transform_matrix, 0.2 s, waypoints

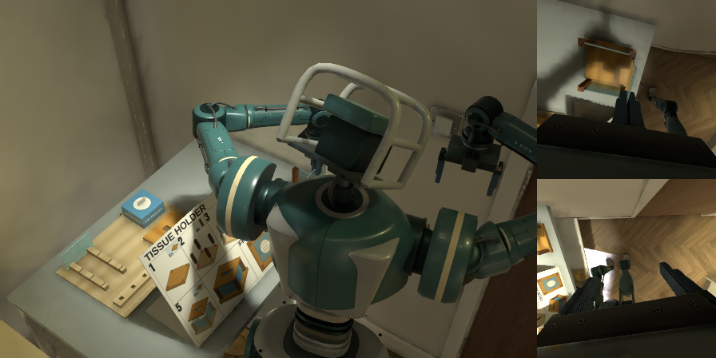R 361 -209 1132, 0 0 -100, 0 -100 0, 110. L 472 198 943, 0 0 -100, -23 -97 0, 2. Base. Camera -733 -196 2117, 66 30 -69, 39 -92 -3
right matrix: 1.000 0.000 0.000 0.361 0.000 -1.000 0.000 -0.209 0.000 0.000 -1.000 1.132; gripper: 0.110
left matrix: 0.974 -0.228 0.001 0.472 -0.228 -0.974 0.003 0.198 0.001 -0.003 -1.000 0.943; gripper: 0.002
base: 0.000 0.000 0.000

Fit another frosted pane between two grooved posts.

left matrix: 0.980 -0.198 -0.004 0.472 -0.198 -0.980 0.000 0.198 -0.004 0.001 -1.000 0.917; gripper: 0.000
base: 0.000 0.000 -0.001
